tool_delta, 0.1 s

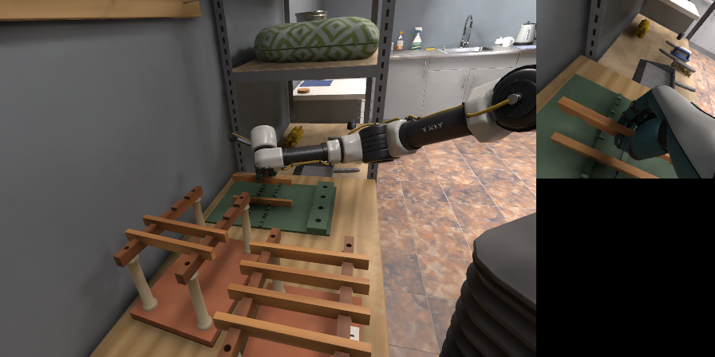R -71 477 896, -25 97 8, 28 -1 96, 8, tips 15 35 125, 21 58 126, 4 59 125, -12 62 121, -28 58 109. Base. Camera 583, -4 47 88, 100 9 0

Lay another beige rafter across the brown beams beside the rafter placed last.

R513459467500500500492t501511496i499493497m500498499l500500500 B500500500
